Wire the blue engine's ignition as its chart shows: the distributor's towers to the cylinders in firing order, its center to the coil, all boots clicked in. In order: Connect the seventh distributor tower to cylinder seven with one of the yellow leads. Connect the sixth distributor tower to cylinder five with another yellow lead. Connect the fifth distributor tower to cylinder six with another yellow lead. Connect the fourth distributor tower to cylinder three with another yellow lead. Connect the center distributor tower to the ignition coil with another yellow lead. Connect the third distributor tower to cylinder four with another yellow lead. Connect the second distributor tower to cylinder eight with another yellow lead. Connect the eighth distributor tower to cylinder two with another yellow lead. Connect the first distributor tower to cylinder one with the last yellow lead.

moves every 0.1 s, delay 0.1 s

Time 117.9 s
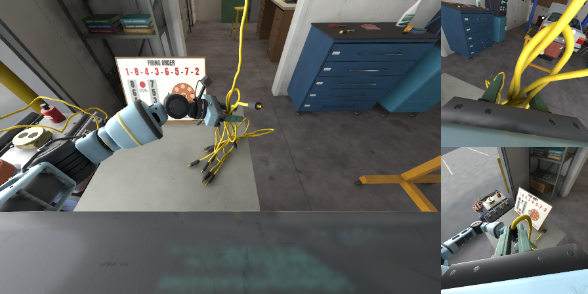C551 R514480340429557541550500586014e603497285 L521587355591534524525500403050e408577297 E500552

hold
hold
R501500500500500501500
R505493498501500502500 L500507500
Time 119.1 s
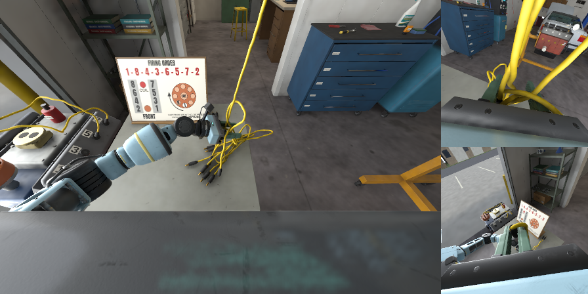C551 R529456334423546544550501587014e607493279 L522610356592532524525502403050e413590292 E500552

R524449485509500509500 L495531501
R516471492503501504500 L500503500
R509483496501500502500 L497500499
R504492499501500501500 L490499497
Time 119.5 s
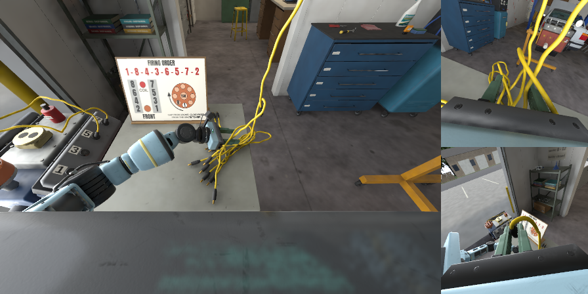C551 R538440329419535547550500587014e606489275 L521618355591534524525500403050e415594290 E500552

L479498495
L468497492
L459495489e465495484
R497503501 L453494487500500501500
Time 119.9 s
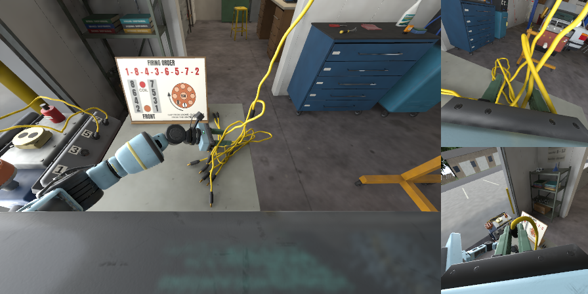C551 R539439329419534547550500587014e606488274 L511618352591534524525500403050e408594286 E500552

R492509503499500498500 L448492487499500503500
R486517507498500496500 L445491486499500503500
R478526510497500494500 L442489486499500504500
R474532512496500493500e495503508 L442489485499501504500e461479474
